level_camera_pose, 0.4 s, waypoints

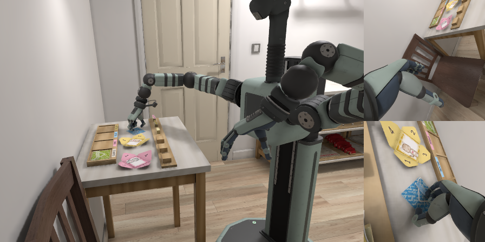R -251 469 1310, 13 99 11, -75 17 -64, 25, tips 13 13 91, 13 65 91, 5 36 62, -8 34 55. L 146 274 564, 1 100 0, 98 -1 -22, 81, tips 13 10 103, 18 -89 104, 3 -89 105, -11 -90 102. Base. Camera 476, -1 31 95, 100 3 0
R437617578513599511425517436025t500500500i500500500m500500500r500500500 L536568391501600500598499478081t500500500i500500500m500500500r500500500 B500500500

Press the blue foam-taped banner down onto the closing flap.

R437615578513598512425518436026t501500500i500501501r500500499
